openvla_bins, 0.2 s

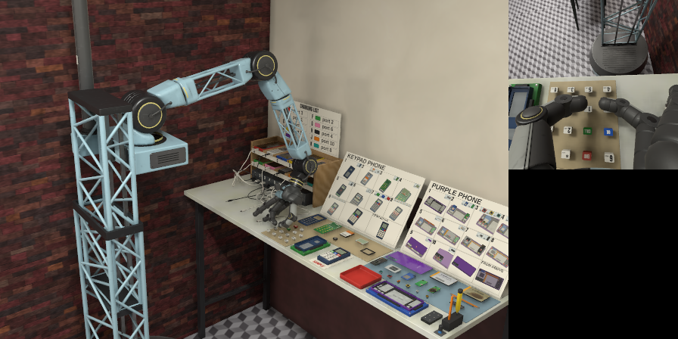R 94 229 2376, -42 89 -16, -58 -14 80, 17, tips 0 -21 158, 30 125 156, 0 19 160, -30 125 156. Camera 1063, 1 -94 -34

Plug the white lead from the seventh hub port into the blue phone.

130 123 125 128 128 128 29 128 128 128 128 128 128 128 128 128 128 129 129
